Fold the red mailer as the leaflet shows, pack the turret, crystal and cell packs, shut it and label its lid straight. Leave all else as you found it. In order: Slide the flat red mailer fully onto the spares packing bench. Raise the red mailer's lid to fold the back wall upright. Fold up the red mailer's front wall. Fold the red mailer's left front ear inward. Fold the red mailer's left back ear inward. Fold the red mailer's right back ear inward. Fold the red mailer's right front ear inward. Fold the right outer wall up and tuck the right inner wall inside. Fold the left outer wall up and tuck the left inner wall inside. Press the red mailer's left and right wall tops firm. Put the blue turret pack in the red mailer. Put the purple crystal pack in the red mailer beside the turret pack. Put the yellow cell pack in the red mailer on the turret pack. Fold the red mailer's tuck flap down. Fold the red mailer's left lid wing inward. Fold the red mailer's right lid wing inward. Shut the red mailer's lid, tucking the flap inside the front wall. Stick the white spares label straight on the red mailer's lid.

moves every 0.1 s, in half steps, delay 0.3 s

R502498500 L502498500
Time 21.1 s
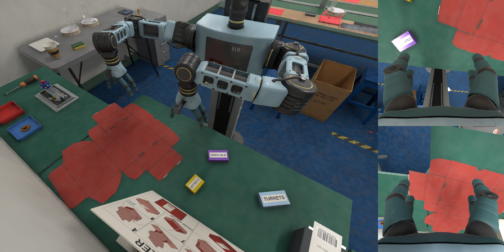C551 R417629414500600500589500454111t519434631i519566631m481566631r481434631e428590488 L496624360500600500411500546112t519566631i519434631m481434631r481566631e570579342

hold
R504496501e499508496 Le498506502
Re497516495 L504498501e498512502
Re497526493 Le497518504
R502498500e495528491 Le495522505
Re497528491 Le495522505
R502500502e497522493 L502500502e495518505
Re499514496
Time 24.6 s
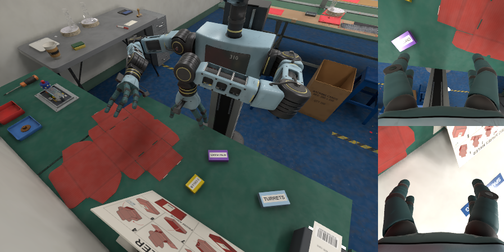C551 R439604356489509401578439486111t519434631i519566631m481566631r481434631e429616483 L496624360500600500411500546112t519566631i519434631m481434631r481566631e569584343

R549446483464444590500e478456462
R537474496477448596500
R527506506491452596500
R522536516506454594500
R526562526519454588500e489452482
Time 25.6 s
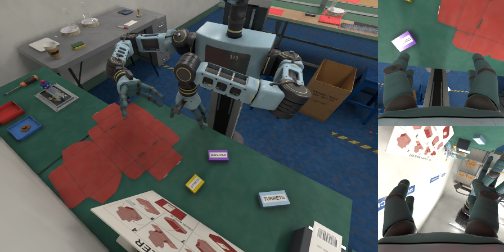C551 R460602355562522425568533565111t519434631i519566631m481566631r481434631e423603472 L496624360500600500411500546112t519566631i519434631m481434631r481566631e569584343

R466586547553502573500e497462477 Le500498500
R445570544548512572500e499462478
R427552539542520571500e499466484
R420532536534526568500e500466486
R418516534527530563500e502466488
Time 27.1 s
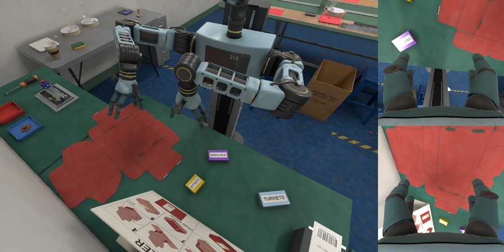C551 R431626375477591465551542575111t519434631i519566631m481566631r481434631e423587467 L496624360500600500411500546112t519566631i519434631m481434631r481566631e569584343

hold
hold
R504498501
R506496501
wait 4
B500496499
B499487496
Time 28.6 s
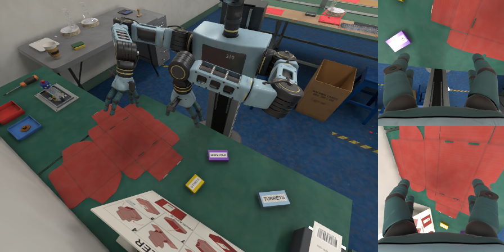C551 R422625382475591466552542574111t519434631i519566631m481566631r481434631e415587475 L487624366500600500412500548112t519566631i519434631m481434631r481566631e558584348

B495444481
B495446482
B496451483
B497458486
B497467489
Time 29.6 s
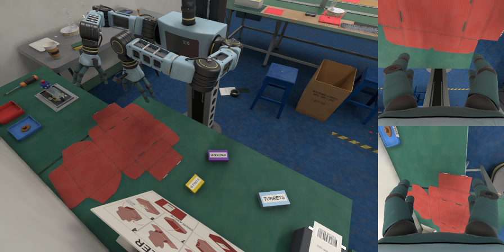C551 R377626423472591468560542568111t519434631i519566631m481566631r481434631e381586514 L439624401500600500418500557112t519566631i519434631m481434631r481566631e510584373

hold
hold
hold
hold
hold
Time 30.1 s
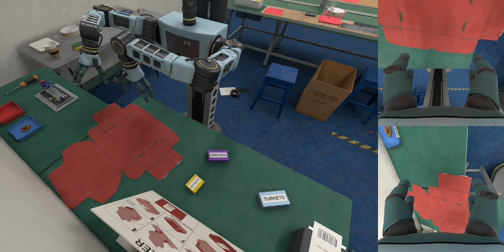C551 R378626423472591468560542568111t519434631i519566631m481566631r481434631e381587515 L440624400500600500418500557112t519566631i519434631m481434631r481566631e510584373

hold
hold
R495504483t500502500i500498500m500498500r500502500 L503508468499482506500t500498500i500502500m500502500r500497500
R489512466t500512500i500488500m500488500r500512500 L504518436498464512500t500488500i500512500m500512500r500488500
R483516451 L506526408498452516500t500488500i500512500m500512500r500488500
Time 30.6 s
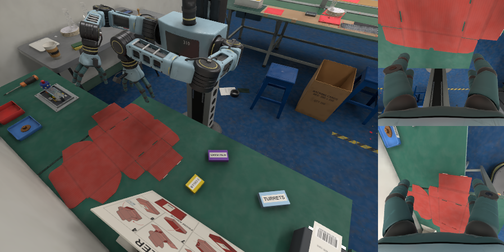C551 R378625423472591468560542568111t519434631i519566631m481566631r481434631e381586515 L440624400500600500418500557112t519566631i519434631m481434631r481566631e510584373

R482518447t500511500i500489500m500489500r500511500 L506528396497446518500t500489500i500511500m500511500r500489500
R482520447t500511499i500490499m500490499r500510499 L507526390497444520500t500489500i500511500m500511500r500489500
R482520449t500511500i500489500m500489500r500511500 L507526388497444520500t500489500i500511500m500511500r500489500
R484520449t500511500i500489500m500489500r500511500 L508526386497444520500t500489500i500511500m500511500r500489500
R484520449t500512500i500488500m500488500r500512500 L510526382497444520500t500489500i500511500m500511500r500489500
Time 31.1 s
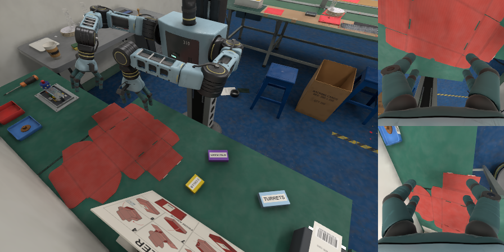C551 R374629413472591469560542568083t519451631i519551631m481551631r481449631e380585507 L440629381490599497404491526084t519549631i519449631m481449631r481550631e519587368

R484520449t500512500i500489500m500489500r500511500 L510524380497444520500t500489500i500511500m500511500r500489500
R483520451t500512500i500489500m500489500r500511500 L513522377495444519500t500489500i500511500m500511500r500489500
R485522453t500511500i500488500m500488500r500512500 L515522377495444517500t500488500i500511500m500511500r500488500
R485522453t500505500i500489500m500489500r500511500e504500450 L517522375495444517500t500495500i500511500m500511500r500489500
R485522453t500504500i500495500m500495500r500505500e505498452 L520522374497444520500t500495500i500505500m500505500r500495500
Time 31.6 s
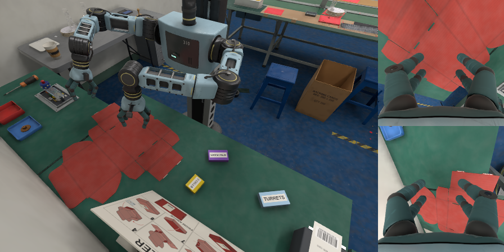C551 R370634402472591469560542568050t519469631i519535631m481535631r481465631e379585497 L441634356479597489403478487051t519532631i519465632m481465632r481535632e528591365

R485522453i500498499m500498499r500502499 L522522372497444520500i500502499m500502499r500498499
R487522453t500507499i500492498m500492498r500508498 L526522372495444519500t500493498i500508498m500508498r500492498
R487524455t500501500i500499500m500499500r500501500 L528522373495444519500t500499500i500503500m500503500r500498500
R489524456i500499500m500499500r500501500 L530524373495444519500r500499500
R488522458 L531522379495446517500
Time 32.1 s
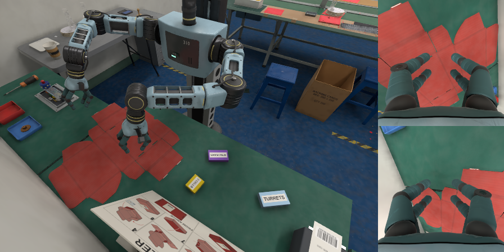C551 R366638393472591469560542568035t519475631i519526631m481526631r481474631e380585488 L444638333473594480417467455036t519525631i519473631m481473631r481527631e532594364

R492516470 L523514415496462514500t500501500i500499500m500499500
L513506453497478508500
hold
L502498498
hold
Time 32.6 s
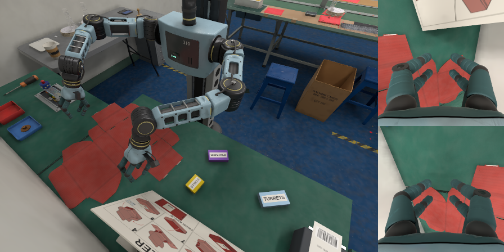C551 R364642386472591469560542568034t519475631i519525631m481525631r481475631e381587480 L448643311472591469439458433034t519525631i519475631m481475631r481525631e532597364

hold
hold
hold
R500498502 L501496504
hold
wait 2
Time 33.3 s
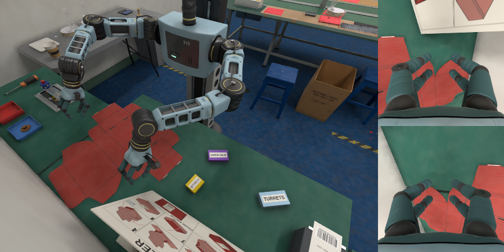C551 R364643386472591468560542568034t519475631i519525631m481525631r481475631e381587480 L449643311472591468440458432035t519525631i519475631m481475631r481525631e532597364

R509538507 L509540507
R516576515 L514578512
R518598515 L516598515
R516592513 L514592512
R512574512 L512574512
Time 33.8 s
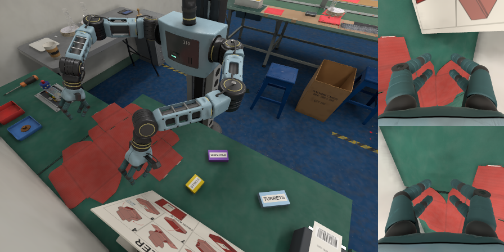C551 R365650387472591469560542568034t519475631i519525631m481525631r481475631e381589480 L450649312472591468440458432035t519525631i519475631m481475631r481525631e534599364

R510554512 L511556510
R514534514 L514534514
R517518519e498498510 L521520521
R522510526500498500500 L530510531e535498497
R528506531i500503501m500503501 L537506538500498500500
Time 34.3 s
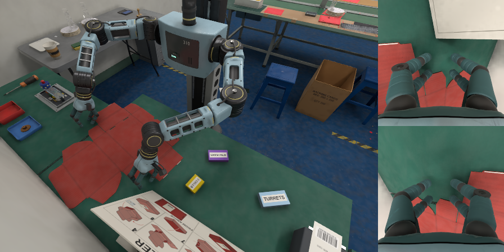C551 R367662389472591468560542568034t519475631i519525631m481525631r481475631e380594481 L452662314472591468440457432034t519525631i519475631m481475631r481525631e537605364

R533504533500496500500i500506502m500505502 L542504545502496500500i500495501m500495501
R537504536i500507502m500507502 L547504550502496498500i500494502m500493502
R538504540502496498500i500509502m500509502 L550504554502496498500i500492502m500492502
R540504543503494496500i500510502m500510502 L554504557503496496500m500491502
R542504543505494497500i500511502m500511502 L556506559505494497500i500491502m500490502
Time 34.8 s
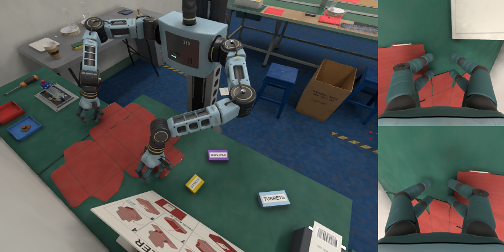C551 R372663394472590467559543568029t519475631i519520630m481520630r481475631e379592486 L458663321472590467441457431030t519525631i519479630m481480630r481525631e546604363

R542506545507494495500i500511503m500512503 L557506562507494495500i500490502m500490502
R543506547509494495500i500512503m500512503 L557506563509494493500i500489502m500489502
R543506547509494493500i500513503m500513503 L557506563509494493500i500488502m500488502
R543508547509494493500i500514502m500514502 L555506563509494493500i500487502m500487502
R543508547509494493500i500514502m500515502 L555508563509494493500i500487502m500487502
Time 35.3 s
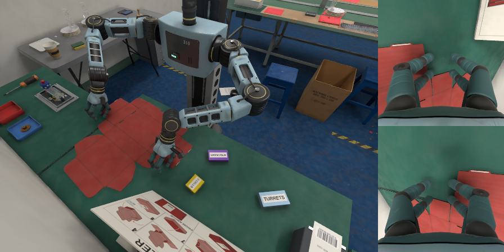C551 R380663402475592468557540572030t519475631i519521630m481521630r481475631e379592492 L469663332475592469443460428030t519525631i519479630m481479630r481525631e557604364

R541508549509494493500i500515502m500515502 L555508565509494491500i500486502m500486502
R541510549509494493500i500515502m500516502 L555508565509494491500m500486502
R541510549509494493500i500516502m500516502 L554508567509494491500i500485502m500485502
R541510549511496494500m500517502 L554510567509496493500
R539510549511496494500i500517502 L551510563509496493500i500485502m500485502
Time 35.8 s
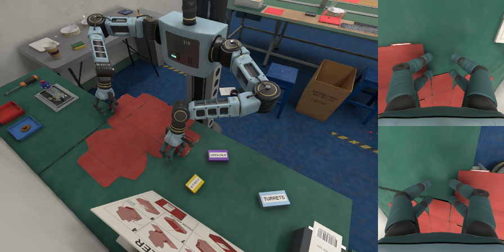C551 R388663411480594472555534576031t519475631i519522631m481522631r481475631e378593497 L479663344480594472445466424032t519525631i519477630m481477630r481525631e566603367

R536510544509496493500m500518502 L547510560509496493500
R529506537507496495500i500497499 L542510553509496493500m500485502
R525504532507496497500i500490499m500514501 L537510546507496495500m500485502e522496512
R524504530507496497500i500489499m500513501 L532510539507496495500i500485502m500484502e517496509
R520500525t500492500i500500499m500520499r500493500 L527506535e517492507
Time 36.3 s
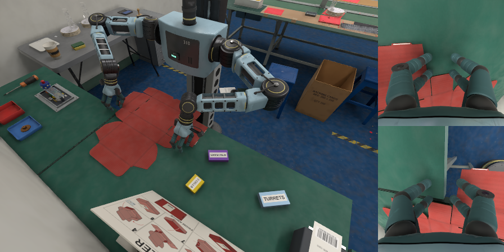C551 R396664420485596477554527579043t519475631i519535632m481527631r481475631e378593502 L489663357484596477446472420033t519525631i519476630m481476630r481525631e574603370

R508482511503500496500t500488500i500508499m500525498r500488500e501494508 L512486524505498497500i500485503
R492460497501506492500m500526498 L492464513t500506500i500478501m500478501r500506500
R476450484499518480500i500506500m500519498 L460450512507500497500t500512500i500474499m500474499r500512500
R463454480499530465500m500497500 L431446516509500493500i500492499m500492499r500511500
R454464481497542453500m500487501 L407450524511500492500i500504499m500504499
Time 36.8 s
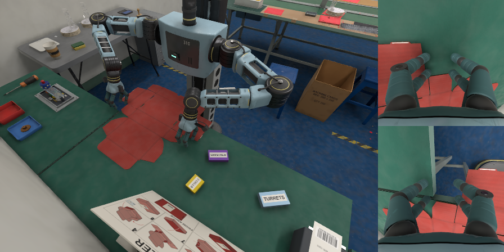C551 R398662423488597479555524580053t519465631i519534631m481547631r481466631e378593504 L492661361487597480447476419046t519526631i519464633m481464632r481526631e576600371

R452472482496548447500m500485501 L394454532513500492500i500510500m500510500
R454476485494552444500m500490501 L389456537513500492500m500508500
R455476487495554443500 L388456541513500492500i500505500m500505500
R459476488495556443500 L390456544513500492500
R464476486495556443500 L392456544515500492500
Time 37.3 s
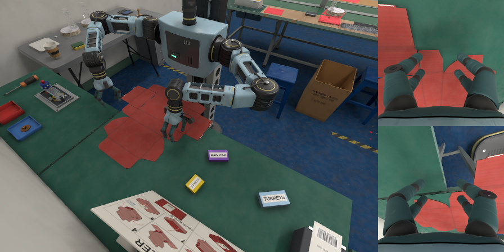C551 R390654419512597478579504561057t519463631i519537631m481540631r481463631e379593507 L475652366492599488446485417061t519537631i519460632m481460631r481537631e555598364

R466476487495554443500m500499500 L392456546515500492500
R468476485495554443500 L400458545513502492500
R470474485495554443500 L428468533509502495500
R474472482495554443500
R477470480495554443500
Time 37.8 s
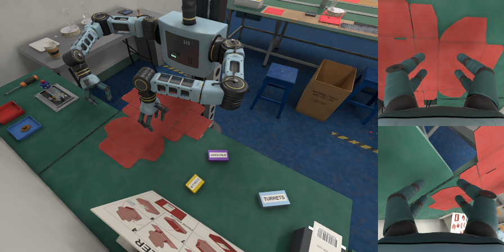C551 R383650416539585465591470528057t519463631i519537631m481537631r481463631e379595509 L453643375499600498445498416058t519537631i519463631m481463631r481537631e529595365

R477466478495554443500
R475466478495556441500
R473464478495554441500
R471462475495554441500
R473464476494552444500
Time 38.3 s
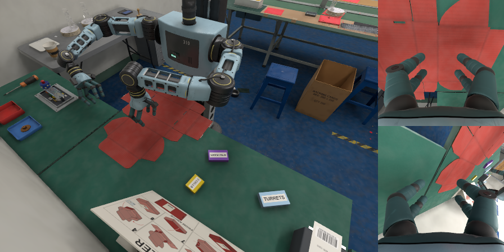C551 R377643411552564444576435496057t519463631i519537631m481537631r481463631e379598512 L448641377500600500445500417058t519537631i519463631m481463631r481537631e523594366

R482474483496538461500
R491484491
hold
hold
hold
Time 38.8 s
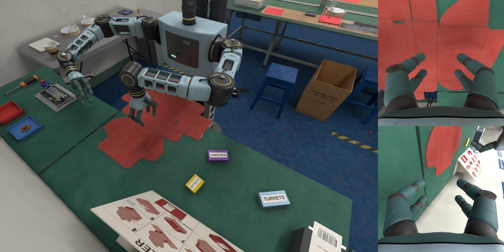C551 R372637406550545426546414479057t519463631i519537631m481537631r481463631e380599514 L448641377500600500445500417058t519537631i519463631m481463631r481537631e523594366

hold
R504498501500500500500
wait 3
L504500499 B496500500
B486500500
R503498505 L506498503 B472500500
B458500500
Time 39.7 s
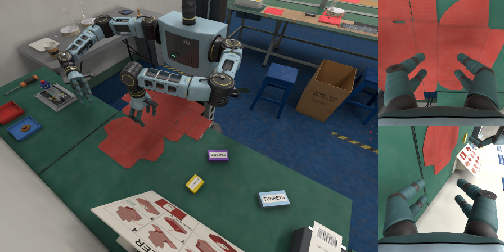C551 R372637406550544425545413479057t519463631i519537631m481537631r481463631e380599515 L448641377500600500445500417058t519537631i519463631m481463631r481537631e523594367

B448500500
B443500500
B443501500
B447501501
B454500501
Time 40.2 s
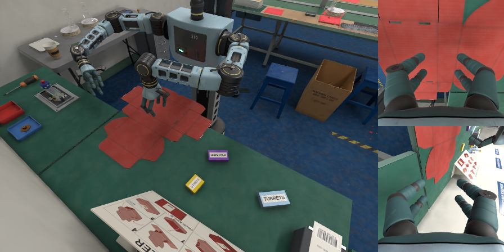C551 R386636426550544425545413479057t519463631i519537631m481537631r481463631e394599535 L462640397500600500445499417058t519537631i519463631m481463631r481537631e537594386

B465500500
R500500498 B479500500
hold
hold
hold
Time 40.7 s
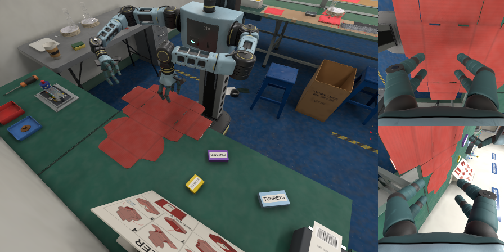C551 R399636445550544425545413480057t519463631i519537631m481537631r481463631e406599552 L475640416500600499445499416058t519537631i519463631m481463631r481537631e550594404

hold
hold
hold
hold
hold
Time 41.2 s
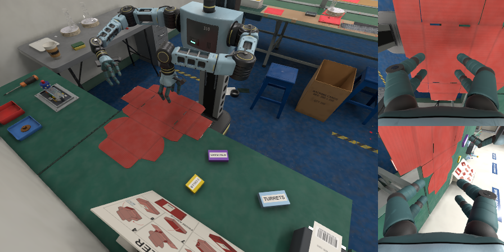C551 R398637444550544426545413479057t519463631i519537631m481537631r481463631e406599552 L474641415500600500445500416058t519537631i519463631m481463631r481537631e550594404

R500512464494500511500 L478524513
R497526429486498522500 L453548529
R495538400483498532500 L433570538500502500500
R495544390481500533500 L425576541
R499546389481500533500 L429578540
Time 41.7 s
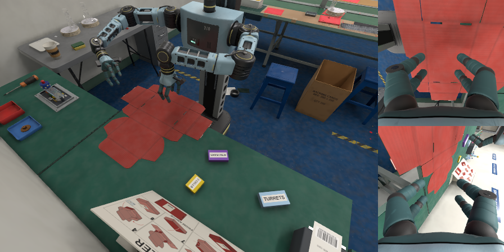C551 R398639437548544424551416483057t519463631i519537631m481537631r481463631e405600548 L470645417500600500445500417058t519537631i519463631m481463631r481537631e547595405

R502546395484502528500 L438574537500502502500
R504540410492508515500 L455566527
R503536426500512500500 L473556516
R501528439506518485500 L489544508
R502524450512520474500 L497534504497500504500
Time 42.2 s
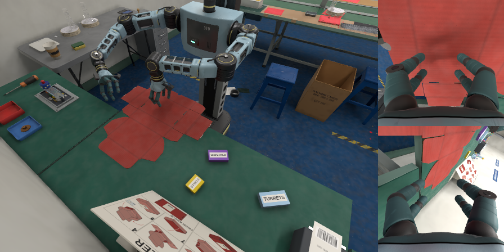C551 R397648418540544420565424491057t519463631i519537631m481537631r481463631e405605530 L457659424501600500444501417058t519537631i519463631m481463631r481537631e533602412

R501522454515522466500 L501520504491500509500
R501520458515522466500 L503514507482500513500
R499516469512516476500 L503512507473500518500
R503510480508508485500 L503512507473500520500t500499500
R523506471505500493500 L503512505479500515500
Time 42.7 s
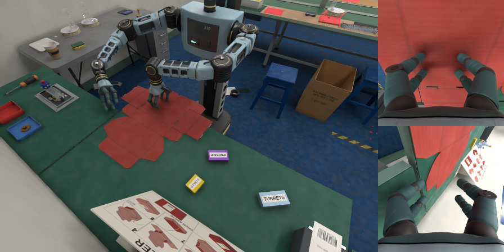C551 R397653407538544418549416478057t519463631i519537631m481537631r481463631e408609519 L456664425497600496444495417058t519538631i519463631m481463631r481537631e532603413

R544504454503492494500
R560502440503488496500 L500514500i500499500
R568502440500484498500
R571500444500484500500 Lr500499501
R570498452500484502500 L498514500500500500500i500499501
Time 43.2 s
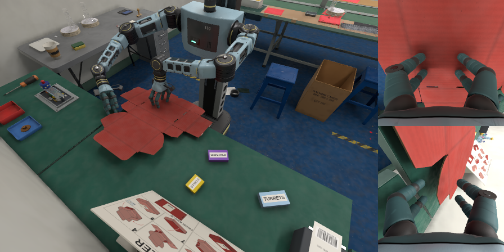C551 R402654399541544420543413474057t519463631i519537631m481537631r481463631e411610510 L456663426489598484445480419058t519538631i519463631m481463631r481537631e535602411

R557486472492482513500 L496516497509500493500t500498501
R541472496484478526500 L495516495521498485500
R528462514476476537500 L495518493529498480500
R527458522471474542500r500502501 L495520493532500479500t500494500i500506501m500506501r500494500
R526458526469470544500r500504501 L497520493524500486500t500488500i500512500m500512500r500488500
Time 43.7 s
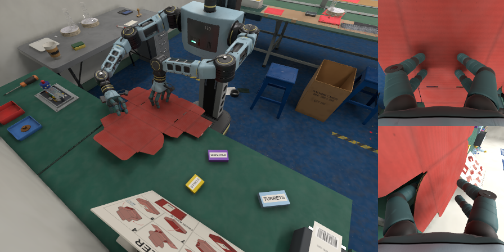C551 R414653392548544424550415483057t519463631i519537631m481537631r481461631e415610503 L456664425492599488444486418058t519537631i519463631m481463631r481537631e534603412

R526458530469466544500i500498500m500498500r500503501 L497518495
R525458534469462544500t500507499i500491499m500491499r500510500 L498518498t500488500i500512500m500512500r500488500
R527460537469460544500t500513498i500482497m500482497r500520498e486484528 L500518500t500488500i500513500m500512500r500488500
R528464539469460544500t500518497i500475494m500475494r500529495 L502518500t499487500i500513500m500512500r500488500
R528468541469460542500t500517497i500478494m500478494r500529494 L502520500t499487500i500506500m500505500r500487500
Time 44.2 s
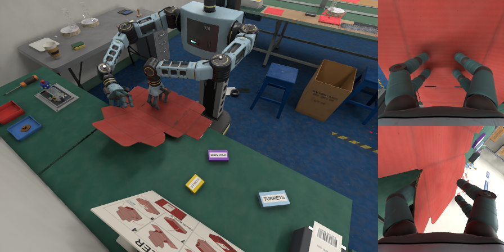C551 R419646397550543425574433510057t519461631i519535631m481535631r481458631e410607512 L455664423500600500444501417042t519531631i519473631m481473631r481531631e530604414

R528472543470462540500t500522493i500472487m500472487r500534487 L502520500t499486499i500506499m500506499r500487499
R524476542472462538500t500517494i500480490m500480490r500525490 L502520500t500492498i500511497m500510497r500488497
R522482544472464536500t500514496i500486494m500486494r500517494 L502520500t500480492i500529486m500529486r500470487
R518484543472466534500t500508500i500500503m500494500r500504501 L502520500t500470484i500540472m500540473r500459474
R518486541473472532500t500502502i500507506m500501503r500498503 L502516500t500470485i500535472m500535473r500464474
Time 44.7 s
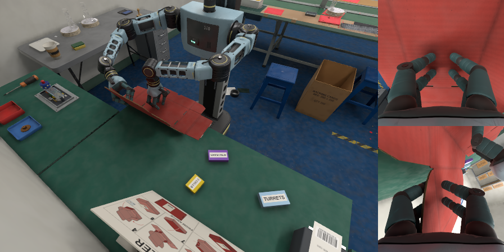C551 R423640405556544430582462542000t519484626i519500620m481505623r481490625e407605519 L454664422500600500444500417022t519523632i519485631m481485630r481521631e530604414

R519486537473476530500t500498502i500508505m500506504r500495503 L500512498t500478489i500524481m500529477r500470478
R519490537473478528500t500496502i500508504m500508504r500494503 L500510498t500479490i500522483m500528478r500471480
R519496537475480529500t500499501i500506504m500506504r500498501 L499510496t500505505i500484508m500488505r500507505
R519498537476480527500t500501501i500505504m500504503 L499510494t500504505
R520502540476482527500i500504503m500503502r500502500 L497512491500500500500i500488506m500491505r500505504
